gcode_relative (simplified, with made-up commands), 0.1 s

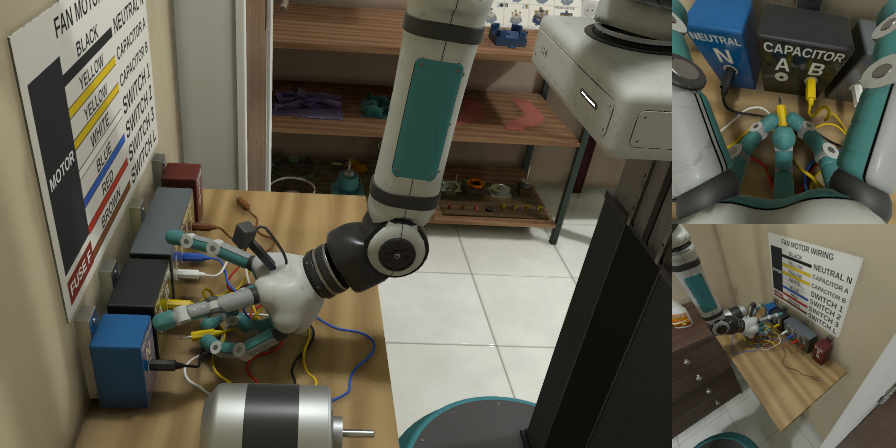R 604 266 30, 83 3 -56, -38 -70 -61, 84, tips 0 -119 127, 112 -36 129, 7 7 145, 12 -17 93, -13 -5 145. Base. Camera 492 847 556, -4 -85 -53, -100 1 7

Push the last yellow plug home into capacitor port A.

G91 G1 X-1.8 Y1.2 Z4.3 A-1.1 B0.1 C-2.3 S68.9
